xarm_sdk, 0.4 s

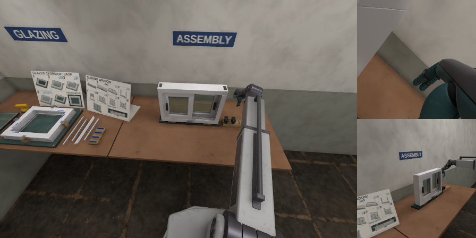R 826 -166 222, 14 -6 -99, 99 6 14, 66, tips 15 7 122, 24 88 123, 6 88 123, -8 31 78, -18 32 70. Base. Head 5 48. Camera 33 177 873, 67 6 -74, 9 -100 0
arm.set_servo_cartesian([826.4, -165.7, 221.9, 172.0, 3.7, 93.0])
arm.set_gripper_position(598)
arm.move_thumb(15.2, 7.3, 122.0)
arm.move_index(23.7, 88.0, 122.9)
arm.move_middle(6.1, 87.7, 122.6)
arm.move_ring(-8.4, 31.2, 78.4)
arm.move_little(-18.1, 32.0, 70.1)
base.move(0.0, 0.0, 0.0)
head.move(4.9, 48.0)

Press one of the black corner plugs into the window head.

arm.set_servo_cartesian([801.6, -185.9, 132.7, 178.1, 0.5, 91.3])
arm.set_gripper_position(604)
arm.move_thumb(14.6, 6.5, 121.7)
arm.move_index(23.4, 88.3, 123.3)
arm.move_middle(6.1, 87.8, 122.6)
arm.move_ring(-8.4, 31.1, 78.1)
arm.move_little(-18.0, 32.2, 70.9)
base.move(0.2, 0.0, 0.0)
